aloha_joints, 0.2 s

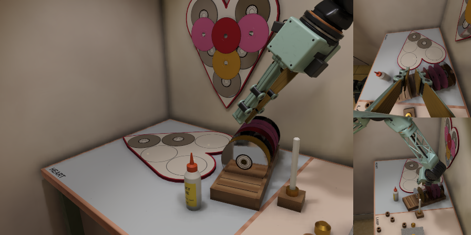R joints 13 49 98 -141 -58 57, 778 11 185, -14 58 -80, 97 -8 -22, 20. Torso joints 230. Camera 192 -330 411, 67 67 -32, 69 -72 -6
[0.230, 0.862, 1.706, -2.456, -1.015, 0.989, 0.11, 0.230]

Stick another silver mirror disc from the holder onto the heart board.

[0.247, 0.861, 1.692, -2.536, -1.011, 0.863, 0.11, 0.230]
